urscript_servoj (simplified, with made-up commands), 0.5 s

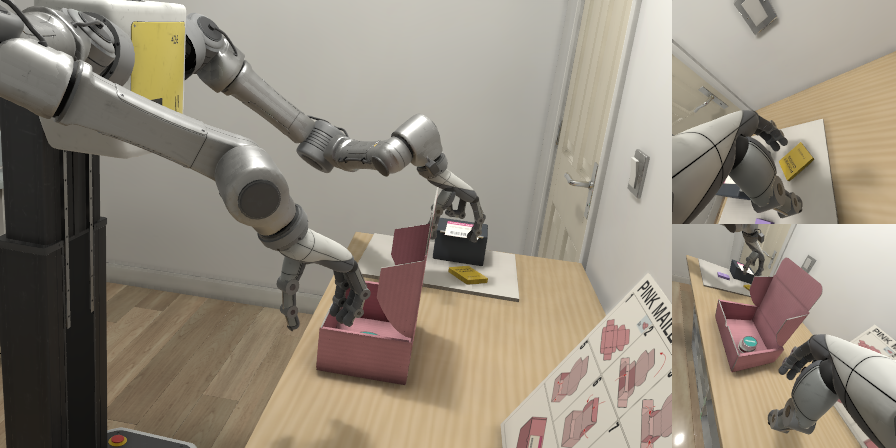R joints 51 92 -70 117 98 -28 -10, 560 -391 153, -1 9 -100, 74 67 5, 54, tips 13 16 134, 24 86 136, 7 87 136, -12 87 131. L joints 44 32 -45 96 18 -96 78, 715 202 117, -1 0 -100, -88 -48 1, 75, tips 11 -5 134, 25 -96 135, 7 -97 136, -11 -44 71. Torso joints 810. Base. Camera 753 -1254 559, -19 94 -30, 97 23 9
right: servoj([0.8880, 1.6030, -1.2256, 2.0479, 1.7046, -0.4839, -0.1783])
right: rq_move(121)
right: set_thumb([0.013, 0.016, 0.134])
right: set_index([0.024, 0.086, 0.136])
right: set_middle([0.007, 0.087, 0.136])
right: set_ring([-0.012, 0.087, 0.131])
left: servoj([0.7715, 0.5510, -0.7787, 1.6750, 0.3085, -1.6799, 1.3570])
left: rq_move(70)
left: set_thumb([0.011, -0.005, 0.134])
left: set_index([0.025, -0.096, 0.135])
left: set_middle([0.007, -0.097, 0.136])
left: set_ring([-0.011, -0.044, 0.071])
set_torso([0.810])
set_base([0.000, 0.000, 0.0000])

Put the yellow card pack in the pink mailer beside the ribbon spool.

right: servoj([0.8877, 1.6048, -1.2251, 2.0496, 1.7058, -0.4834, -0.1792])
right: rq_move(123)
left: servoj([0.8130, 0.5328, -0.7618, 1.4787, 0.2852, -1.6185, 1.3899])
left: set_thumb([0.012, -0.005, 0.134])
set_base([0.000, 0.000, -0.0003])
